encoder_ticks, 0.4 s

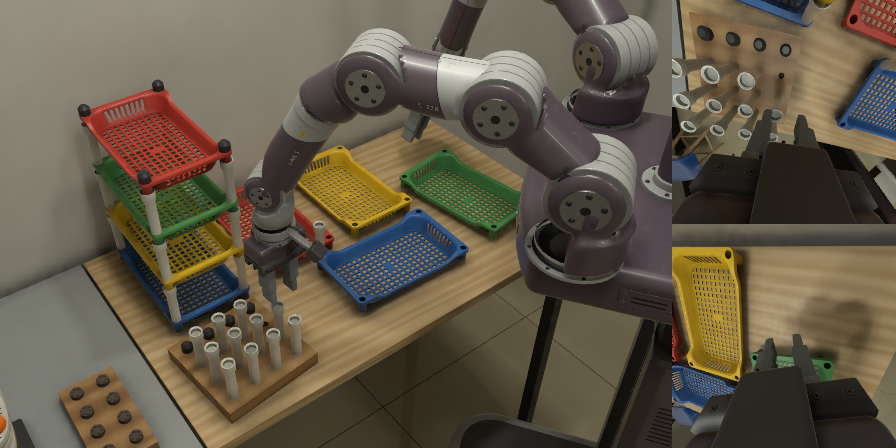R joints 40 54 31 73 51 23 -69, 450 -424 92, 28 16 -95, -29 -92 -25, 25. L joints 0 50 24 75 1 30 -29, 513 187 141, 1 -1 -100, -46 -89 1, 34. Torso joints 828. Base. Camera 92 994 1037, 28 -71 -64, -94 -35 -2
2502,2663,2405,2875,2631,2313,1268,25,2050,2617,2326,2906,2065,2386,1717,34,828,0,0,2048

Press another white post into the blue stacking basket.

2502,2664,2405,2875,2631,2312,1268,25,2068,2627,2327,2899,2057,2382,1707,34,828,0,0,2048
